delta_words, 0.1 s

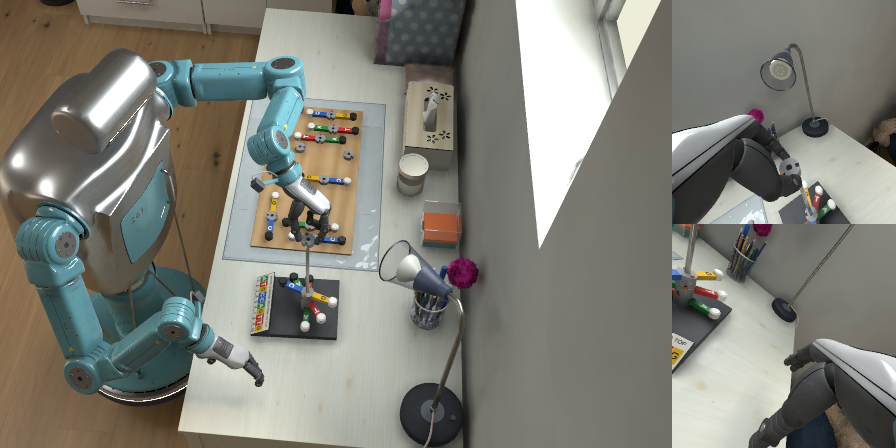R -171 1511 652, 0 100 0, 94 0 -34, 96, tips 15 -12 123, 21 106 124, 4 106 125. L -14 1312 873, -8 90 -42, -98 0 18, 13, tips 15 -27 124, 15 -65 125, 7 -45 63. Base. Camera 1630, 3 82 57, 100 -3 0

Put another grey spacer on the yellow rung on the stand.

R right 0 L left 1 down 11 near 5 cw 1 close 13t501482494i503519494m500500500 B500500500
